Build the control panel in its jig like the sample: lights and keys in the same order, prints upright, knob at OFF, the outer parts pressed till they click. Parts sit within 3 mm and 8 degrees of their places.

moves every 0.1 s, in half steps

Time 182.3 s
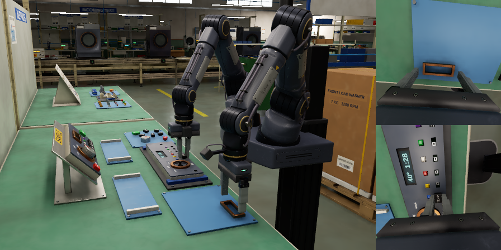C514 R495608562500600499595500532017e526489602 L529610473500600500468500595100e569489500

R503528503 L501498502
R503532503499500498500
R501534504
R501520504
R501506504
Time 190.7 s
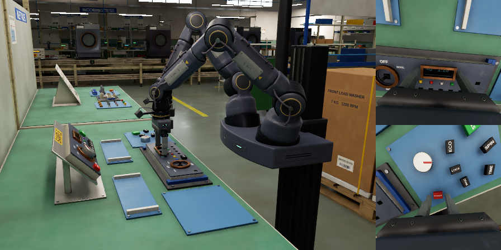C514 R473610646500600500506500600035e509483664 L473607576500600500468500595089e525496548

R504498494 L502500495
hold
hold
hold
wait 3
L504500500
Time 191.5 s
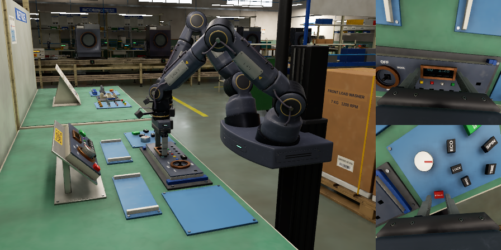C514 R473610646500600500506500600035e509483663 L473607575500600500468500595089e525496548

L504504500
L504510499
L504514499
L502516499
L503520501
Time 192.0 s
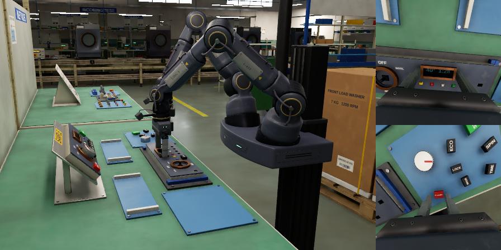C514 R473610646500600500506500600035e509483663 L473609575500600500468500595089e524497548

L502526499
L504528499
L504528499
L504524499
L504510499
R500498500 L504496499
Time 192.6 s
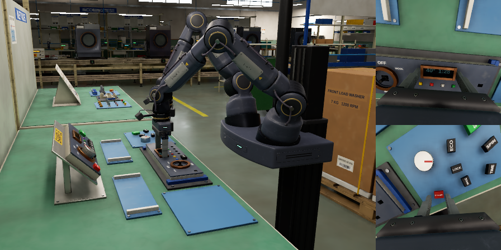C514 R473610646500600500506500600035e508483663 L473609575500600500468500595089e524497548

L504492500
L504490500
hold
hold
hold
hold
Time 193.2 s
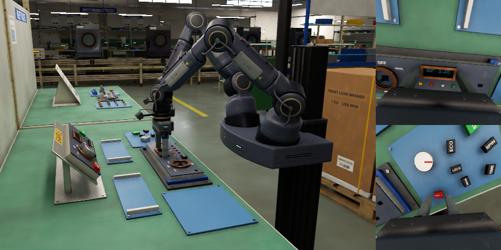C514 R473610646500600500506500600035e509483663 L473608576500600500468500595089e525496548

hold
R503506501
R503512501
R503518501
R502520499
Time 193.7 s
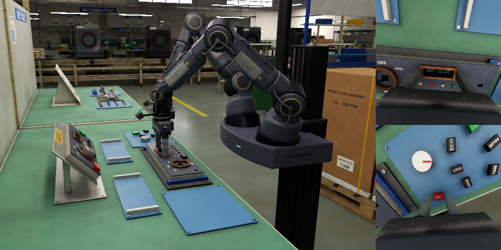C514 R473613646500600500506500600035e507484663 L473608576499600500468500595089e525496548

R502516499 L502498499
R502508499 L502502499
hold
L504498499
hold
R502500499502500499480 L504498499500500500510
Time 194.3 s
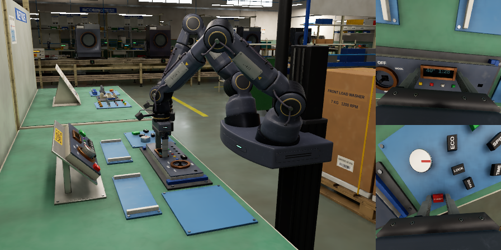C514 R473615646500600500506500600035e505486662 L473609576500600500468500595089e524497548

L504498499500500500508
hold
hold
L502498499
hold
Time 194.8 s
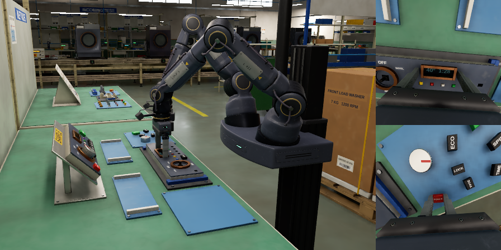C514 R473615646500600500506499600025e504486661 L473609575500600500468500595097e524497548

hold
hold
R504482494 L504484499
R507464484 L506466493
R516450453500496500500 L514448471
R524444419500492500500 L525442443500500500513e543464451
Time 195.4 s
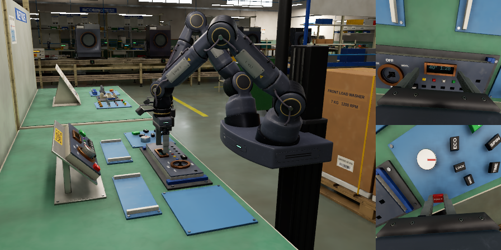C514 R474609642500600500505500600025e509482661 L475602573500600500468500595097e528493546

R533460392500490500500 L536456411
R537482378500488500500e501496448 L546476389
R539496375500486500500 L550492383
R538498373498486501500 L552498381
R538498373498488501500 L550500381
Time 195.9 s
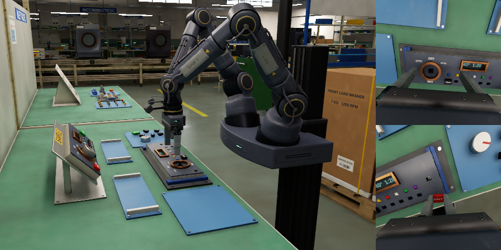C514 R482603613500600501495499600025e511481645 L485596548500600500468500595110e542485528

R540498372498488501500 L550498381
R538498373500488500500 L550498381
R536498374499488498500 L550498383
R538500373497488499500 L550500381
R537500378498488501500 L547500386
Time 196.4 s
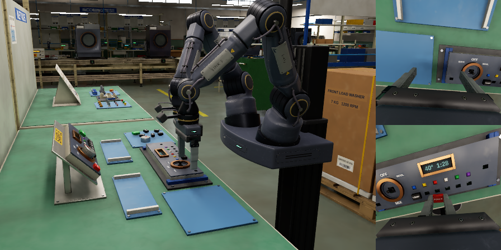C514 R493603575500600501482500598025e512485622 L499596512500600500468500595110e556484515

R537498378498488501500 L547498386
R537498376498488501500 L551498385
R534500381498488501500 L549498386
R533502388500488500500 L547498391
R528508407500490500500 L540498407
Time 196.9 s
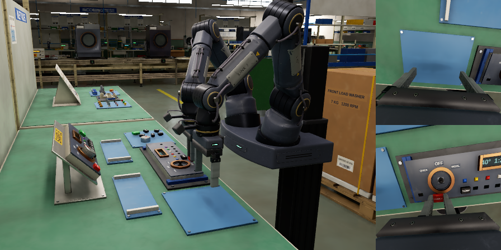C514 R503604541500600501471499596025e517496601 L512597481500600500468500595110e565486506

R521514434498494501500 L531498427
R512514465497496499500 L519498456
R506510487 L509496479
L503496497
L503498501
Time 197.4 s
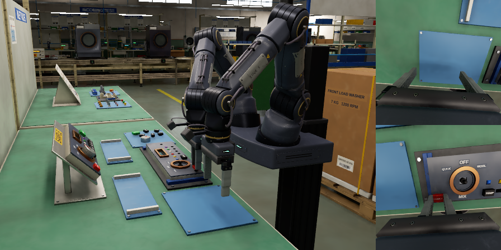C514 R506607531501600500468500595025e518502594 L517596469500600500468500595110e567488503

hold
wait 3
L500498504
R500498506 L498498507
hold
hold
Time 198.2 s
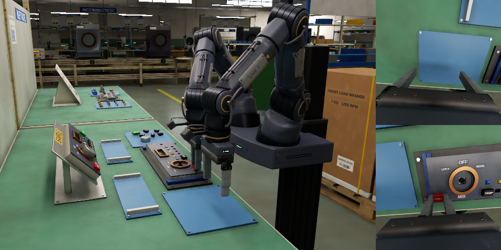C514 R506607532501600500468500595025e518502594 L517597470500600500468500595110e567488503

hold
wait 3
R501502502
R500504500
R500510500
R501514502
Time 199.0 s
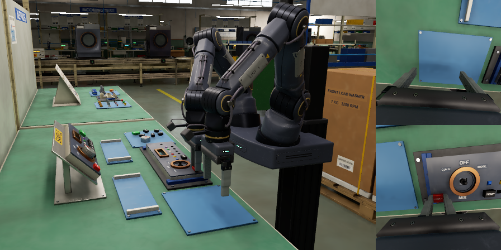C514 R505608532501600500468500595025e518503594 L517596470500600500468500595110e567487503

R501518502
R501520502
R501524502
hold
R501512502
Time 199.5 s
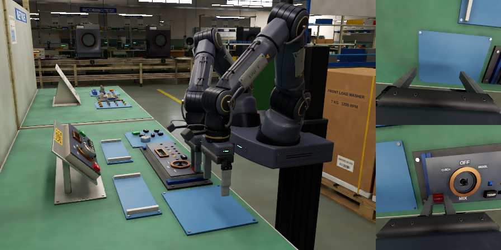C514 R505609532500600500468500595025e517503593 L517597470500600500468500595110e567488503

R501498502e493500505
R501494502 L501496502
R501492502
hold
hold
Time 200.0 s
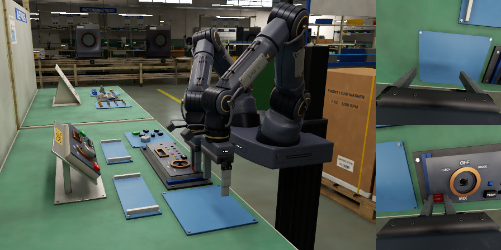C514 R505608532501600500468500595025e517503594 L517596469500600500468500595110e567487503

hold
R501498502
R501502502500500500510
R501502502500500500506
hold
hold
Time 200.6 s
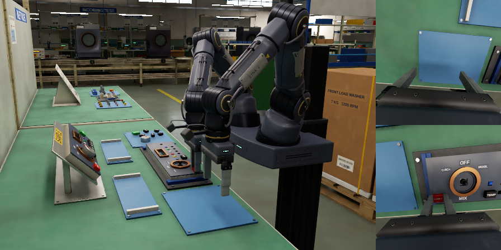C514 R505609532501600500468500595025e517503594 L517596470500600500468500595110e567487503

hold
hold
R503496503
R503486503
R500476506498502501500
R492474523498508501500
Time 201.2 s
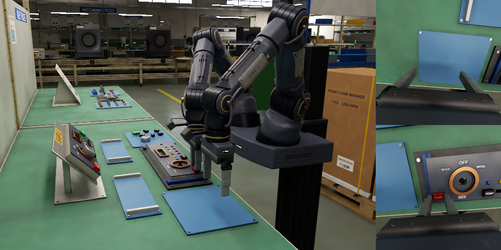C514 R505606532501600500469500595031e517502595 L517596470500600500468500595110e567487503

R481476544500516500522
R464486572500528500500
R450494597500538500500
R445498612500544500500
R443498617502546499500
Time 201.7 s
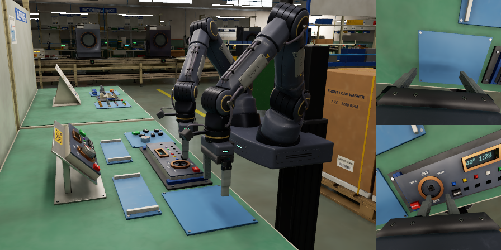C514 R495603553500600499497501600042e514492608 L517596470500600500468500595110e567487503

R446498614502546499500
R444500615501546502500
R443500617501546502500
R446498614500544500500
R442498615500546500500e482490563
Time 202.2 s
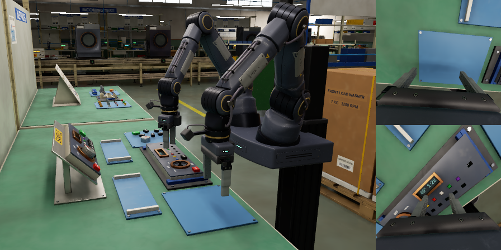C514 R479603583500600500539500592053e511485625 L517596470500600500468500595110e567487503

R442498615500546500500e481494561
R443500617502546499500e485496555
R444500615502544499500e486498551
R444500615501546502500e486502551
R444498615501546502500e486504546
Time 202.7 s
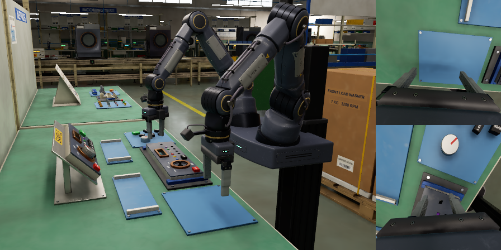C514 R463603615500600500575500566053e506484641 L517596470500600500468500595110e567487503

R447502609500542500500
R449508604500540500500
R460520583500534500500
R473528558501524502500
R485524534501514502500
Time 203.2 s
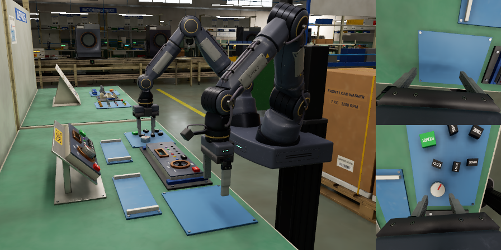C514 R452606638500600500592500539053e501488649 L517596470500600500468500595110e567488503

R495512515
R500504504 L503498501
hold
hold
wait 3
R502500499
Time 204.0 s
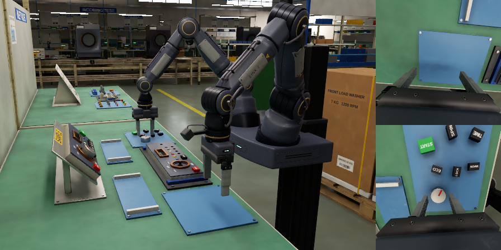C514 R450609641500600500593500536053e499490650 L517596470500600500468500595110e567487503

hold
hold
hold
R503504501
R503512501499498498500
R502520499
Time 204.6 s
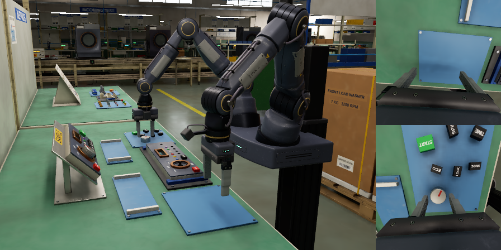C514 R450611640500600500593500537053e498490650 L517596470500600500468500595110e567487503

R501522502
R501516502
R503508501
R502502499
hold
R501500502500500500479
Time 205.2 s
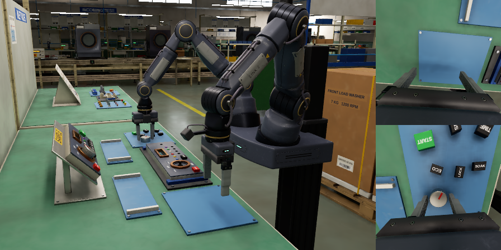C514 R450615640501600500593500537053e496493649 L517596470500600500468500595110e567487503

hold
hold
hold
hold
hold
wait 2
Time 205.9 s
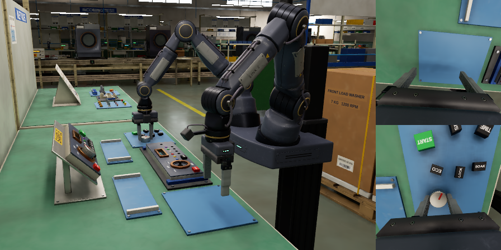C514 R450615640501600500593499537043e496493649 L517596470500600500468500595110e567487503

R503482497501496502500
R507464486501490502500
R522446457500474500500
R535438426499456498500
R544454401500440500500
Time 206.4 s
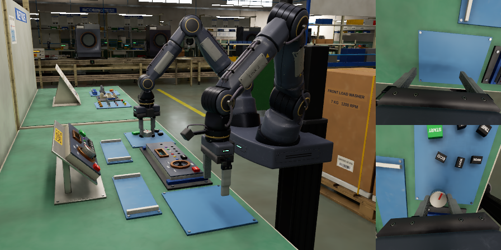C514 R454605631500600500584500554043e503486647 L517596470500600500468500595110e567487503

R551474385500428500500
R553490384500428500500
R552496381500426500500
R552500382499428498500
R554500382497428499500e493514455
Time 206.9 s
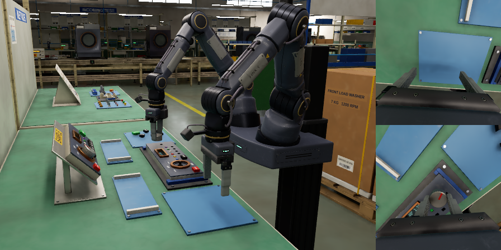C514 R468601599500600501531499595043e507485636 L517596470500600500468500595110e567487503

R555498379498426501500e493518451
R553498380500426500500
R552498381500426500500
R552498382497426499500
R555500384497428499500
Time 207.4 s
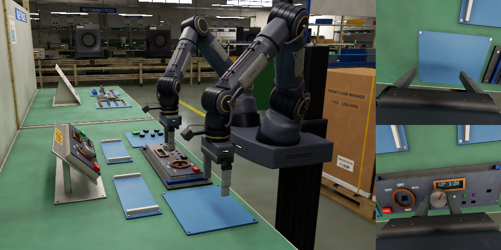C514 R482601566500600501462500593043e506491621 L517596469500600500468500595110e567487503

R551500389498432501500
R539500414498446501500
R531502436500460500500
R516502466500478500500
R506500487498492501500
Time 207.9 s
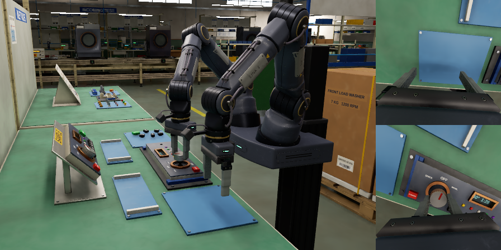C514 R492602544500600501426500567043e507499607 L517596469500600500468500595110e567487503

hold
hold
R501498504500500500500
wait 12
R500502504
R500504504
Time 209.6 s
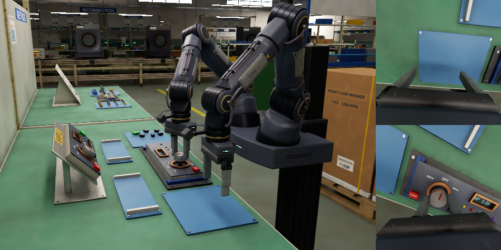C514 R492602544500600500425500566043e507499607 L517596470500600500468500595110e567487503

R500510504
R501516504
R501520504
R501520504
R501520502
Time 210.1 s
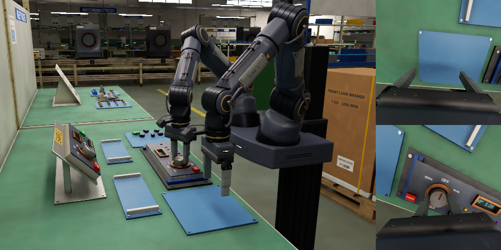C514 R492606545500600500425500566043e506501606 L517596470500600500468500595110e567487503

R501520502
R501526502
R501528502
hold
R501526504
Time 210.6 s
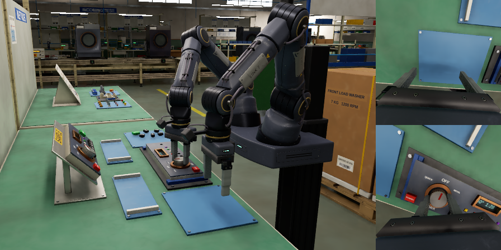C514 R492607544500600500425500566043e506501605 L517596470500600500468500595110e567488503

R501510504
R501494504
R501490504
hold
R501492504
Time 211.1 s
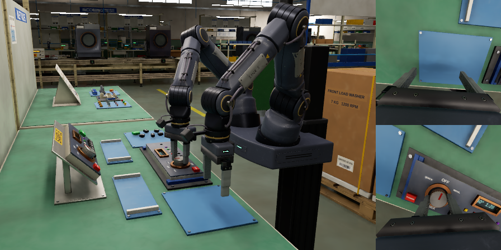C514 R492606544500600500425501566043e506501606 L517596469500600500468500595110e567487503

hold
hold
hold
R501500502
R501504502503500501510
R501502502500500500507
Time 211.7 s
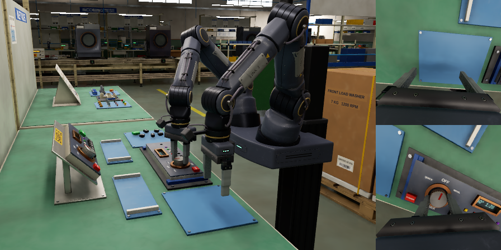C514 R492607544500600500425500566043e506501606 L517596470500600500468500595110e567487503

R501500504500500500500
hold
R503498501
R503488501
R501476504
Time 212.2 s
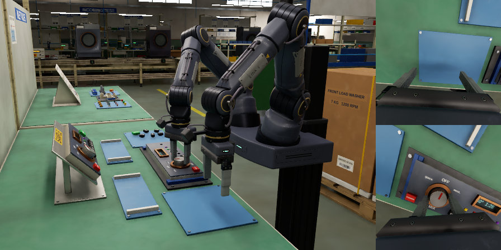C514 R492606544500600500425500566050e506500606 L517596470500600500468500595110e567487503

R498472507
R498476516500496500478
R488484546500486500500
R475494579500478500500
R466498604500472500500
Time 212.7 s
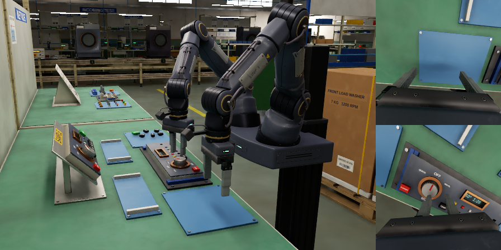C514 R489601554500600500419500559028e505495615 L517596469500600500468500595110e567487503

R462500616500466500500e470480592
R461500619500464500500
R461498623500464500500
R463498622500464500500
R461500619500466500500
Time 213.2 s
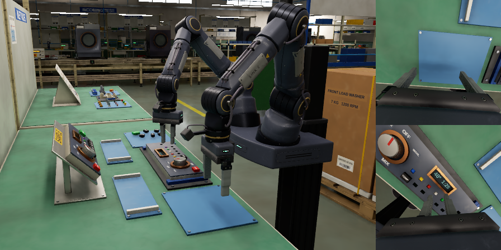C514 R478601586500600500404500529028e500490641 L517596470500600500468500595110e567487503

R460500621500466500500
R460498621500464500500
R461498619502464499500
R462500621502464499500
R461500619501466502500
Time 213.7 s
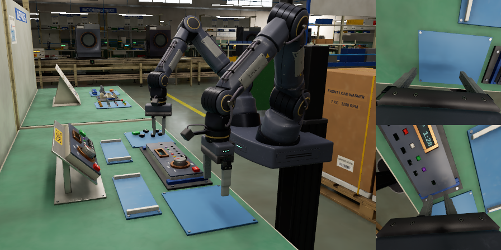C514 R467601618501600500400501496028e502489664 L517596470500600500468500595110e567487503

R461498619501464502500
R463498618500464500500
R461498623500464500500
R460500621500464500500
R461502619500464500500
